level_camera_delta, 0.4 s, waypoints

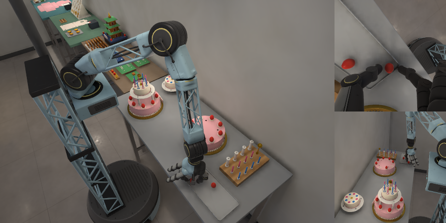R 51 1040 561, -5 100 1, -98 -5 17, 41, tips 0 -33 176, 30 123 159, 0 31 178, -30 124 157. Camera 1075, -5 69 72, 100 8 0

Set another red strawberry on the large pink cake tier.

R500500500500500500485t500508500i500502498m500492500r500500500
